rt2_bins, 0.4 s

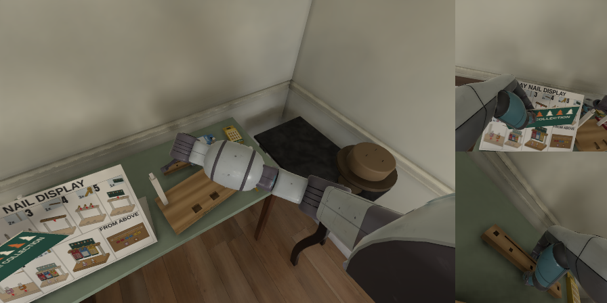R 721 -96 802, 6 -28 -96, 99 12 3, 16, tips 22 33 153, 23 86 154, 9 54 90. L 406 393 1059, 22 -70 -68, -95 -31 1, 0, tips 22 -51 153, 25 -69 154, 9 -56 79. Base. Camera 141 -30 1510, 60 -25 -76, -38 -92 0

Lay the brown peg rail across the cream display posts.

0 119 130 182 128 128 130 254 127 131 127 128 126 127 128 128 124 128 128 128 128 128 128 255 128 128 128 128 128 128 128 128 128 128 128 128
